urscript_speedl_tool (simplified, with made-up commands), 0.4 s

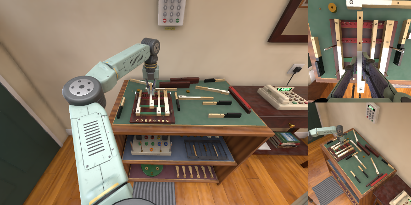R -18 397 588, -1 100 0, 100 1 1, 12. Base. Camera 519, 0 64 77, 100 0 0

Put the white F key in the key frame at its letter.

speedl(in_tool([0.001, -0.011, 0.030, -0.01, 0.00, 0.05]), a=5)
rq_move(255)
set_base([0.000, 0.000, 0.000])
